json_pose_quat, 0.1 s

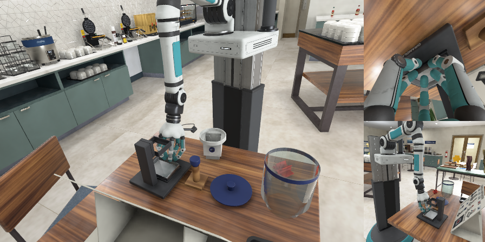R 520 126 800, 34 11 -93, 89 27 36, 26, tips 0 -22 146, 22 -5 147, 12 16 146, -12 17 146, -22 -5 147. Base. Camera 893 718 1347, -54 -69 -48, -75 65 -10
{"arm": {"position": [0.520, 0.126, 0.800], "rotation": [0.107, 0.585, 0.790, 0.147], "gripper": 0.026, "thumb": [0.000, -0.022, 0.146], "index": [0.022, -0.005, 0.147], "middle": [0.012, 0.016, 0.146], "ring": [-0.012, 0.017, 0.146], "little": [-0.022, -0.005, 0.147]}, "base": [0.000, 0.000, 0.000]}

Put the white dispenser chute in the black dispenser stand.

{"arm": {"position": [0.503, 0.121, 0.812], "rotation": [0.119, 0.583, 0.788, 0.159], "gripper": 0.025, "thumb": [0.000, -0.022, 0.147], "index": [0.021, -0.005, 0.147], "middle": [0.012, 0.016, 0.147], "ring": [-0.012, 0.016, 0.147], "little": [-0.021, -0.006, 0.147]}}
